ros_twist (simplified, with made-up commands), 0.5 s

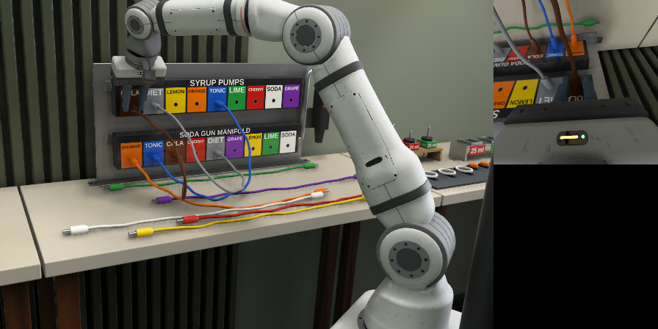R 739 5 201, 43 -23 -87, 46 89 -1, 24. Base. Camera -145 845 421, 53 -80 -28, -82 -57 5

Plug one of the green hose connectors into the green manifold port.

twist: {linear: {x: -0.122, y: -0.079, z: 0.067}, angular: {x: -0.03, y: -0.05, z: 0.00}}
gripper: {position: 0.022}
cmd_vel: {linear: {x: 0.000, y: 0.000}, angular: {z: 0.000}}
